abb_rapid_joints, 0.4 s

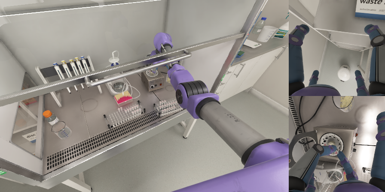R joints 64 3 37 32 -99 -117, 873 -302 177, 33 -1 -94, -77 58 -27, 10, tips 0 -14 179, 134 0 167, 0 15 179, -134 0 167. L joints 13 103 88 -130 91 -51, 548 781 493, 42 43 -80, 87 -43 23, 195, tips 0 110 179, 110 0 179, 0 -110 179, -110 0 179. Camera 98 -20 731, 68 -17 -72, -24 -97 0
T_ROB_R: MoveAbsJ [64.0,3.3,37.4,32.1,-98.7,-116.7], vmax, fine, tool0;
T_ROB_R: g_MoveTo 9.5;
T_ROB_R: Set_thumb [0.0,-14.4,179.1];
T_ROB_R: Set_index [134.1,0.0,166.8];
T_ROB_R: Set_middle [-0.2,14.7,179.4];
T_ROB_R: Set_ring [-134.1,0.0,166.8];
T_ROB_L: MoveAbsJ [13.1,103.1,88.1,-129.8,91.3,-51.0], vmax, fine, tool0;
T_ROB_L: g_MoveTo 195.4;
T_ROB_L: Set_thumb [0.0,109.8,178.8];
T_ROB_L: Set_index [109.9,0.0,178.8];
T_ROB_L: Set_middle [0.0,-109.9,178.8];
T_ROB_L: Set_ring [-109.9,0.0,178.8];

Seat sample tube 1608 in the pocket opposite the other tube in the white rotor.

T_ROB_R: MoveAbsJ [64.9,2.2,33.2,27.6,-94.3,-112.0], vmax, fine, tool0;
T_ROB_R: g_MoveTo 0.0;
T_ROB_R: Set_thumb [0.0,-11.2,177.6];
T_ROB_R: Set_index [133.8,0.0,167.0];
T_ROB_R: Set_middle [0.7,9.6,177.0];
T_ROB_R: Set_ring [-133.8,0.0,167.0];
T_ROB_L: MoveAbsJ [13.3,102.9,88.2,-130.1,91.5,-51.1], vmax, fine, tool0;
